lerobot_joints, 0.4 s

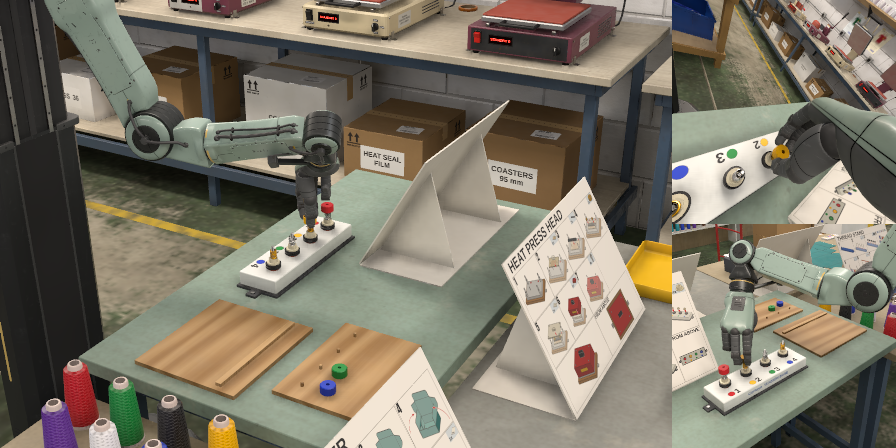R joints -21 19 81 37 -110 -100, 459 266 98, 0 0 -100, -66 75 0, 22, tips 20 36 149, 31 77 150, 8 78 150, -13 48 79. Torso joints 836. Base. Camera 1587 -1248 988, -52 74 -43, 82 57 -2
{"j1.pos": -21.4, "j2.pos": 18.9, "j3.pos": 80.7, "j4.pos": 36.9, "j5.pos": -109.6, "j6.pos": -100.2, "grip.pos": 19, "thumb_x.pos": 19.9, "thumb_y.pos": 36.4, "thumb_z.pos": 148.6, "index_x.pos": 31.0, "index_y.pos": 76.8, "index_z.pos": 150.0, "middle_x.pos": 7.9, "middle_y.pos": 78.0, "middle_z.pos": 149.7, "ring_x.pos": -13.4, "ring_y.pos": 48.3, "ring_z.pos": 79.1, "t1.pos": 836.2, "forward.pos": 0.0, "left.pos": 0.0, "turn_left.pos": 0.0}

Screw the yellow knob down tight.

{"j1.pos": -19.7, "j2.pos": 7.5, "j3.pos": 96.3, "j4.pos": 35.3, "j5.pos": -92.0, "j6.pos": -69.9, "grip.pos": 5, "thumb_x.pos": 20.9, "thumb_y.pos": 47.4, "thumb_z.pos": 145.5, "index_x.pos": 29.8, "index_y.pos": 70.4, "index_z.pos": 147.9, "middle_x.pos": 7.9, "middle_y.pos": 72.8, "middle_z.pos": 147.7, "ring_x.pos": -13.4, "ring_y.pos": 48.3, "ring_z.pos": 73.5, "t1.pos": 836.1, "forward.pos": 0.1, "left.pos": -0.1, "turn_left.pos": 0.0}
